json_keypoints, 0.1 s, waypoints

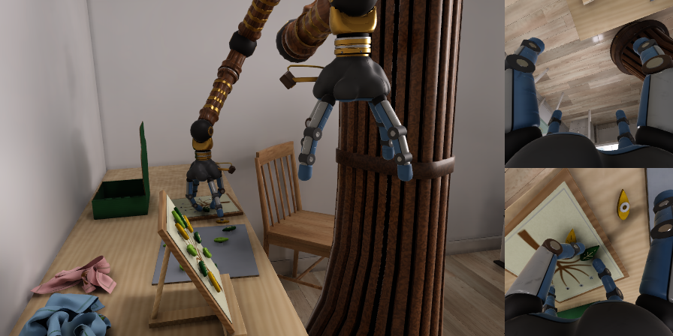R 310 -496 39, 0 0 -100, 99 -17 0, 29, tips 0 -24 179, 134 0 167, 0 25 179, -134 0 166. L 498 343 374, 0 0 -100, 0 -100 0, 195, tips 0 110 179, 110 0 179, 0 -110 179, -110 0 179. Base. Camera 1084 837 545, -58 -78 -23, -80 60 -3
{"right": {"points": [310.1, -496.1, 159.4, 286.0, -492.1, 39.3, 334.8, -500.4, 39.5], "thumb": [0.0, -24.2, 179.1], "index": [134.4, 0.0, 166.6], "middle": [-0.3, 24.9, 179.1], "ring": [-134.0, 0.0, 166.4]}, "left": {"points": [498.2, 342.4, 494.0, 498.4, 235.0, 373.8, 498.2, 450.4, 374.3], "thumb": [0.0, 109.7, 178.8], "index": [109.8, 0.0, 178.8], "middle": [0.0, -109.8, 178.8], "ring": [-109.8, 0.0, 178.8]}, "base": [0.0, 0.0, 0.000]}

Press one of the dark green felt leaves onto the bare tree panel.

{"right": {"points": [308.6, -490.6, 183.4, 283.7, -487.3, 63.3, 334.4, -495.9, 63.5], "thumb": [0.0, -26.2, 180.1], "index": [135.0, 0.0, 165.9], "middle": [-0.4, 23.5, 178.9], "ring": [-134.4, 0.0, 165.9]}, "left": {"points": [498.2, 342.7, 494.3, 498.0, 235.0, 374.2, 497.9, 450.4, 374.3]}, "base": [-0.2, -0.4, 0.000]}
